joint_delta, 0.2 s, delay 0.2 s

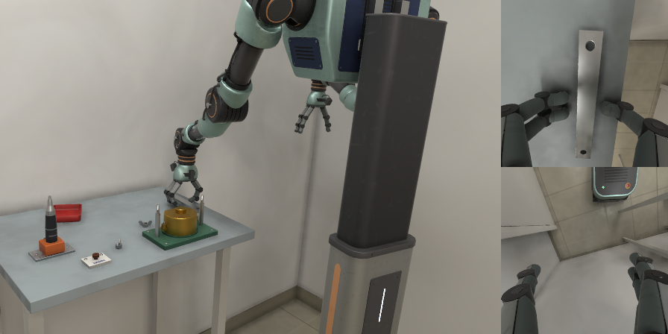R joints 27 13 88 13 -115 -90, 538 -321 1103, 0 0 -100, 0 100 0, 126, tips 0 -75 146, 12 74 147, -12 74 147. L joints 31 -3 36 -3 -67 103, 541 215 849, 0 2 -100, 18 -98 -2, 39, tips 0 28 129, 12 -28 130, -12 -28 130. Torso joints 945. Base. Camera -773 777 1380, 82 -51 -26, -51 -86 8

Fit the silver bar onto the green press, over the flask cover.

R502499498499500499500 L502500493499503501478t500489501i500512500m500512501 B500500500
